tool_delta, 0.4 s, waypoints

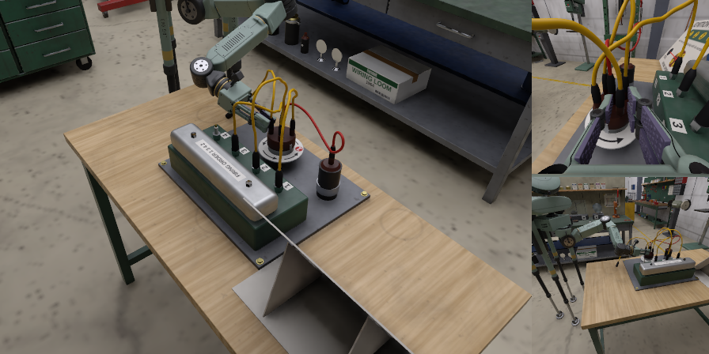R 8 722 1033, 77 28 -58, -60 0 -80, 23. Base. Camera 864, 1 67 74, 100 -1 0

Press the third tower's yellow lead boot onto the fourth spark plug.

R502500492 B500500500
